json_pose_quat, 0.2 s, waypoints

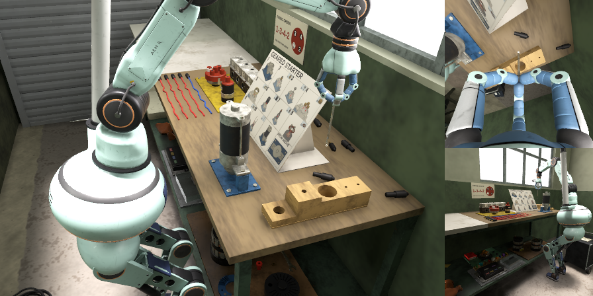R 500 -174 1066, 1 -1 -100, 53 -85 2, 4, tips 0 -10 132, 9 5 132, -9 5 132. Base. Camera -69 -933 1509, 26 79 -55, 95 -31 0
{"arm": {"position": [0.500, -0.174, 1.066], "rotation": [0.008, 0.961, 0.278, 0.001], "gripper": 0.004, "thumb": [0.000, -0.010, 0.132], "index": [0.009, 0.005, 0.132], "middle": [-0.009, 0.005, 0.132]}, "base": [0.000, 0.000, 0.000]}

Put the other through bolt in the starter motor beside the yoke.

{"arm": {"position": [0.436, -0.105, 1.109], "rotation": [0.008, 0.845, 0.535, -0.001], "gripper": 0.000, "thumb": [0.000, 0.000, 0.124], "index": [-0.005, -0.004, 0.120], "middle": [0.006, -0.003, 0.120]}}
